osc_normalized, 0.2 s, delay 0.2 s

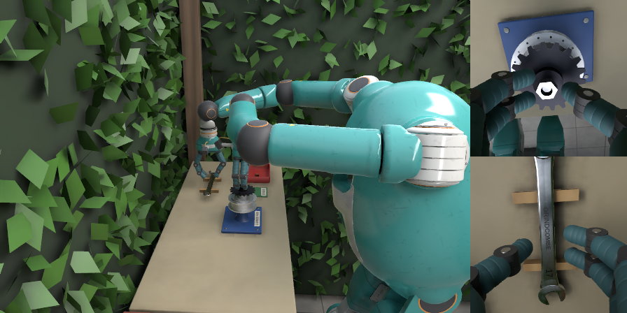R 527 -364 56, 0 1 -100, 100 -1 0, 28, tips 0 -23 145, 12 22 147, -12 22 147. L 398 -141 136, 0 2 -100, -18 -98 -2, 23, tips 0 20 145, 12 -20 147, -12 -19 146. Base. Camera 355 895 652, 6 -92 -39, -100 -6 -1

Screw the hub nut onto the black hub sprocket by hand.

[0.000, 0.000, 0.000, 0.000, 0.000, 0.000, 0.55, 0.000, 0.000, 0.000, 0.000, 0.000, 0.000, 0.000, 0.000, 0.000, 0.003, 0.002, 0.001, 0.002, 0.001, 0.689, 0.64, 0.000, 0.000, 0.000, 0.000, 0.000, 0.000, 0.000, 0.000, 0.000, 0.000, 0.000, 0.000]
